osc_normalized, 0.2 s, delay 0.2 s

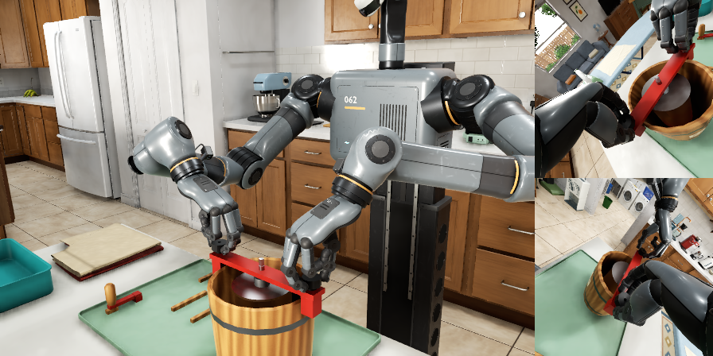R 595 -77 235, 0 0 -100, -1 100 0, 28, tips 17 25 124, 26 69 124, 6 69 125, -13 40 67. L 605 144 237, -1 -1 -100, -91 42 1, 28, tips 17 -25 124, 25 -69 125, 6 -70 125, -13 -40 67. Camera 1134 517 576, -73 -63 -26, -65 76 -3

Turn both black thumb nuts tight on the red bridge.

[0.006, -0.011, 0.006, 0.003, 0.004, 0.297, 0.80, 0.005, 0.066, -0.016, -0.002, -0.024, -0.006, 0.000, -0.026, -0.012, 0.001, 0.000, -0.021, 0.001, 0.007, 0.003, 0.007, 0.003, 0.297, 0.79, 0.003, -0.068, -0.017, -0.001, 0.030, -0.010, 0.000, 0.015, -0.012, 0.001, 0.000, -0.020]
